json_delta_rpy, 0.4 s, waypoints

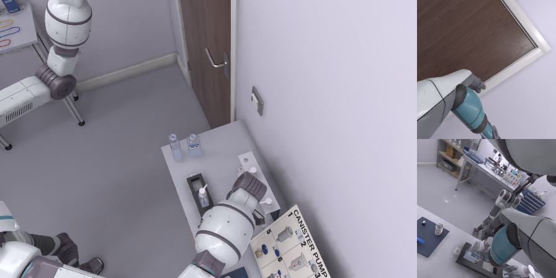R 565 -473 139, 0 0 -100, -92 39 0, 19, tips 21 38 153, 34 78 155, 9 77 154. L 822 49 769, 30 -96 0, -96 -30 -2, 119, tips 21 14 152, 30 -130 154, 6 -130 154. Camera 312 -803 1458, 31 41 -86, 75 -66 -5

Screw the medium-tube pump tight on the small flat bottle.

{"right": {"position": {"x": 0.6, "y": -2.3, "z": -0.1}, "rotation": {"roll": 0.1, "pitch": -0.4, "yaw": -38.1}, "grip": 0.02, "thumb": {"thumb_x": 2.8, "thumb_y": 22.7, "thumb_z": -7.4}, "index": {"index_x": -1.8, "index_y": -13.4, "index_z": -4.2}, "middle": {"middle_x": -0.8, "middle_y": -10.4, "middle_z": -4.4}}, "left": {"position": {"x": -0.1, "y": -0.5, "z": 0.1}, "thumb": {"thumb_x": -0.1, "thumb_y": 0.0, "thumb_z": 0.0}}}
